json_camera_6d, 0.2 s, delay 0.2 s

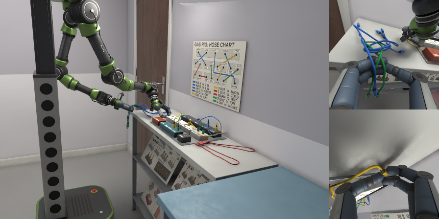R 30 51 1732, 68 72 13, 37 -50 78, 0, tips 0 -10 128, 12 12 131, -12 1 129. L -217 3 1792, 87 37 32, 32 5 -95, 0, tips 0 3 129, 12 -2 131, -12 -3 130. Base. Camera 1334, 3 -97 -24
{"right": {"position": [0.030, 0.051, 1.732], "rotation": [-0.631, 0.482, 0.608, 0.375, -0.496, 0.783], "gripper": 0.000, "thumb": [0.000, -0.010, 0.128], "index": [0.012, 0.012, 0.131], "middle": [-0.012, 0.001, 0.129]}, "left": {"position": [-0.217, 0.003, 1.792], "rotation": [0.364, -0.929, 0.073, 0.322, 0.052, -0.945], "gripper": 0.000, "thumb": [0.000, 0.003, 0.129], "index": [0.012, -0.002, 0.131], "middle": [-0.012, -0.003, 0.130]}, "base": [0.000, 0.000, 0.000]}

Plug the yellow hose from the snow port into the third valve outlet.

{"right": {"position": [0.031, 0.041, 1.729], "rotation": [-0.630, 0.483, 0.607, 0.375, -0.496, 0.783], "gripper": 0.000, "thumb": [0.000, -0.009, 0.128], "index": [0.012, 0.009, 0.130], "middle": [-0.012, 0.002, 0.130]}, "left": {"position": [-0.217, 0.002, 1.792], "rotation": [0.364, -0.929, 0.073, 0.321, 0.052, -0.945], "gripper": 0.000, "thumb": [0.000, -0.003, 0.125], "index": [0.012, 0.003, 0.127], "middle": [-0.012, 0.003, 0.128]}, "base": [0.000, 0.000, 0.000]}
